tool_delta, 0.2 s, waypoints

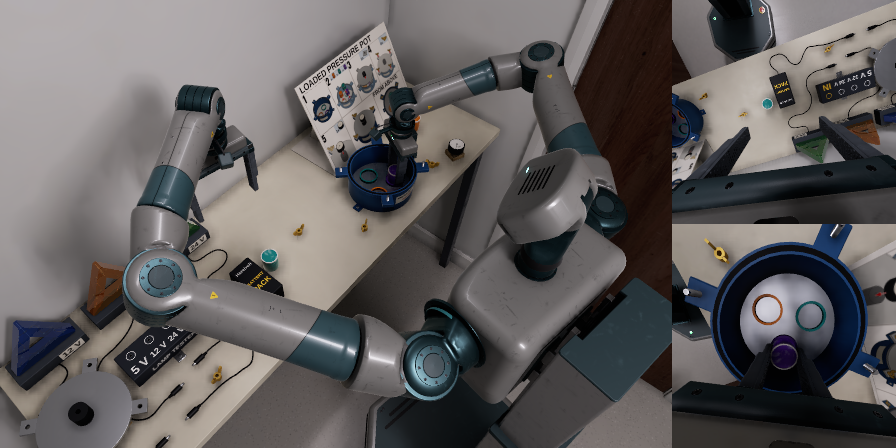R 169 1144 1046, 0 100 0, -34 0 94, 43. L -244 866 717, 0 100 0, -78 0 -63, 128. Base. Camera 1189, -1 80 60, 100 1 0

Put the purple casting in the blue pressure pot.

R501500502500500500490 L500501500 B500501500
